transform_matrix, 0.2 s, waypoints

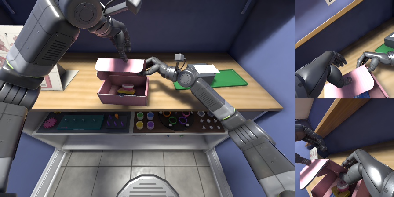R 590 43 973, -7 95 -31, 96 14 23, 10, tips 14 26 124, 22 50 125, 3 51 124, -12 52 120, -27 52 109. L 557 83 1068, 17 -15 -97, -98 5 -18, 45, tips 15 -16 124, 21 -76 126, 4 -76 125, -13 -80 121, -27 -79 110. Base. Head 0 40. Camera 157 0 1266, 65 0 -76, 0 -100 0
right matrix: -0.264 0.962 -0.067 0.590 0.278 0.142 0.950 0.043 0.924 0.232 -0.305 0.973; gripper: 0.010; thumb: 0.014 0.026 0.124; index: 0.022 0.050 0.125; middle: 0.003 0.051 0.124; ring: -0.012 0.052 0.120; little: -0.027 0.052 0.109
left matrix: -0.075 -0.983 0.167 0.557 -0.987 0.050 -0.149 0.083 0.139 -0.176 -0.975 1.068; gripper: 0.045; thumb: 0.015 -0.016 0.124; index: 0.021 -0.076 0.126; middle: 0.004 -0.076 0.125; ring: -0.013 -0.080 0.121; little: -0.027 -0.079 0.110
base: 0.000 0.000 0.000
head: 0.002 0.698

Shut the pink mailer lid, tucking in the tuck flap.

right matrix: -0.279 0.955 -0.105 0.586 0.312 0.193 0.930 0.030 0.908 0.227 -0.352 0.979; gripper: 0.028; thumb: 0.015 0.021 0.124; index: 0.022 0.065 0.126; middle: 0.003 0.065 0.125; ring: -0.012 0.063 0.121; little: -0.027 0.064 0.109
left matrix: -0.079 -0.982 0.173 0.561 -0.987 0.053 -0.150 0.074 0.138 -0.183 -0.973 1.080; gripper: 0.050; thumb: 0.015 -0.014 0.124; index: 0.021 -0.080 0.125; middle: 0.004 -0.080 0.125; ring: -0.013 -0.083 0.122; little: -0.027 -0.082 0.110
